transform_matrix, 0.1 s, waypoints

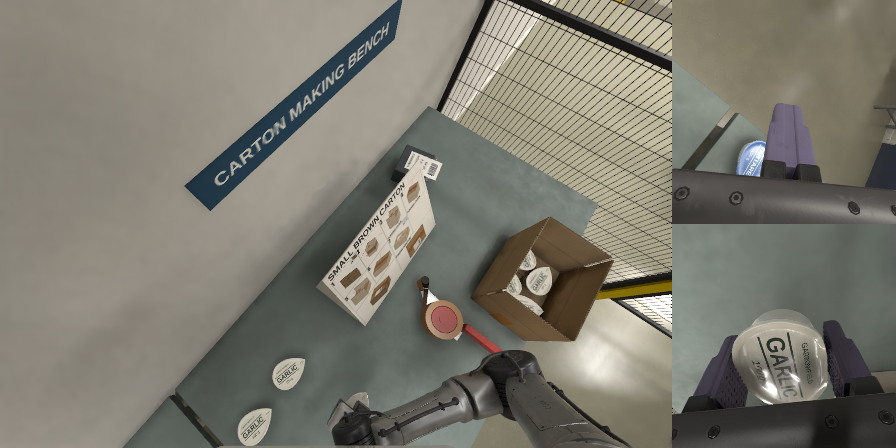R 29 -34 992, 0 1 -100, 57 82 0, 62. L -361 -82 1097, -45 -58 -68, -88 14 46, 0. Base. Head 0 69. Camera 216 0 1766, 36 0 -93, 0 -100 0
right matrix: -0.822 0.569 -0.004 0.029 0.569 0.822 0.006 -0.034 0.007 0.002 -1.000 0.992; gripper: 0.062
left matrix: 0.168 -0.879 -0.447 -0.361 -0.801 0.142 -0.582 -0.082 0.575 0.455 -0.680 1.097; gripper: 0.000
base: 0.000 0.000 0.000
head: -0.001 1.199

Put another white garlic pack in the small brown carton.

right matrix: -0.832 0.555 0.001 0.077 0.555 0.832 0.002 -0.114 0.000 0.002 -1.000 1.014; gripper: 0.061
left matrix: 0.168 -0.879 -0.447 -0.360 -0.801 0.143 -0.582 -0.082 0.575 0.456 -0.680 1.097
base: 0.000 0.000 0.001
head: -0.009 1.199
